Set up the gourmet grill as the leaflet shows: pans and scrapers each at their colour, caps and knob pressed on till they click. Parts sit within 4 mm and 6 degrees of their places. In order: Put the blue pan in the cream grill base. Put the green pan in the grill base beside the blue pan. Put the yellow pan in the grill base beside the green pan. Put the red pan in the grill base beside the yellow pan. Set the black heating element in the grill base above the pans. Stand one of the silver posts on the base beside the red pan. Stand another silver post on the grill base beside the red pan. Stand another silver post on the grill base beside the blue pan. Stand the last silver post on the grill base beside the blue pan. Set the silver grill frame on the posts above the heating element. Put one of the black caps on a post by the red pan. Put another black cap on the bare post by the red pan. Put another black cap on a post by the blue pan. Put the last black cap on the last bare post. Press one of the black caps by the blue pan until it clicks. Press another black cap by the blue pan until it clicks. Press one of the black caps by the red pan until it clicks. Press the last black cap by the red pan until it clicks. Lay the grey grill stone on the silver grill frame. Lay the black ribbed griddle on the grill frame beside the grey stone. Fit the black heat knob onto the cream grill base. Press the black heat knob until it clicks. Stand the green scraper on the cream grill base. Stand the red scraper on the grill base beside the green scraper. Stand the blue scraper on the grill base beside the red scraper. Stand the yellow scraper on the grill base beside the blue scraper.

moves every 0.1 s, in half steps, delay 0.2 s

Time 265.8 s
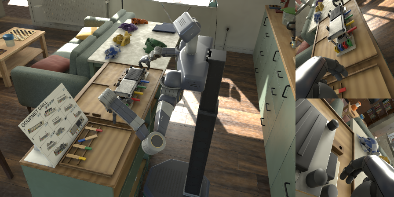C534 R496756743502597525412489547042t515518624i524575625m506575625r490541566l479540559e597700706 L460720535501600500500500400066t515494625i524412626m506413625r490460566l479461559e511709475

R506484505480498518500
R508486503481498516500e515490493
R508488503485498514500e512494494
R506492502490498510500e509500494
R503496500494498505500
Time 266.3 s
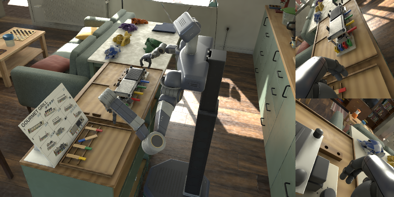C534 R497752744486599507413484547042t515518624i524575625m506575625r490541566l479540560e602697704 L460720536501600500500500400066t515494625i524412626m506413625r490460566l479461559e511709475

hold
hold
Rt501500500i500501500
Rt516506501i501511500m500505501r500499501
Rt541527493i502531496m500521503r499500517l500499506
